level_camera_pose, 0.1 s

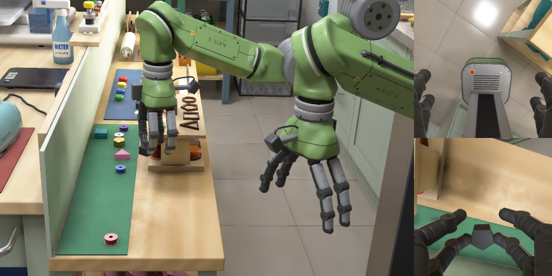R -86 517 1151, -1 100 -1, 35 0 -94, 40, tips 18 -28 147, 18 28 147, -18 21 148, -18 -23 147. L 176 474 848, 0 100 0, -58 0 81, 126, tips 18 74 147, 18 -74 147, -18 -74 147, -18 74 147. Base. Camera 636, 2 40 92, 100 -4 0
R479629538499600499535500406040t500500500i500500500m500500500r500500500 L544618462500600500442500581126t500500500i500500500m500500500r500500500 B500500500

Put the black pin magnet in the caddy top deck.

R485625550500600500530500405040m500486495r500514495
